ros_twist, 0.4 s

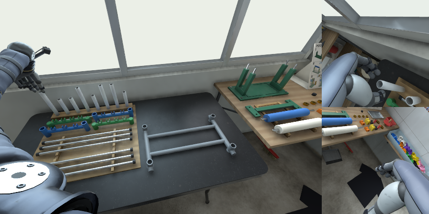R 381 -440 343, 0 0 -100, 88 -48 0, 96, tips 15 -12 123, 21 106 124, 4 106 125, -13 107 122, -28 104 102. L 358 830 221, -2 -6 -100, 13 -99 6, 33, tips 15 -23 124, 23 -71 125, 7 -71 125, -10 -40 66, -21 -39 60. Base. Head 26 43. Camera 125 36 618, 66 32 -68, 43 -90 0

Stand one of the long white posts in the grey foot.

right_twist: {linear: {x: 0.000, y: 0.000, z: 0.000}, angular: {x: 0.00, y: 0.00, z: 0.00}}
right_gripper: {position: 0.096}
right_thumb: {thumb_x: 0.000, thumb_y: 0.000, thumb_z: 0.000}
right_index: {index_x: 0.000, index_y: 0.000, index_z: 0.000}
right_middle: {middle_x: 0.000, middle_y: 0.000, middle_z: 0.000}
right_ring: {ring_x: 0.000, ring_y: 0.000, ring_z: 0.000}
right_little: {little_x: 0.000, little_y: 0.000, little_z: 0.000}
left_twist: {linear: {x: 0.003, y: 0.000, z: -0.150}, angular: {x: 0.02, y: 0.01, z: 0.00}}
left_gripper: {position: 0.027}
left_thumb: {thumb_x: 0.000, thumb_y: 0.000, thumb_z: 0.000}
left_index: {index_x: 0.000, index_y: 0.000, index_z: 0.000}
left_middle: {middle_x: 0.000, middle_y: 0.000, middle_z: 0.000}
left_ring: {ring_x: 0.000, ring_y: 0.002, ring_z: -0.003}
left_little: {little_x: -0.001, little_y: 0.001, little_z: 0.000}
cmd_vel: {linear: {x: 0.000, y: 0.000}, angular: {z: 0.000}}
head: {pan: 0.00, tilt: 0.00}
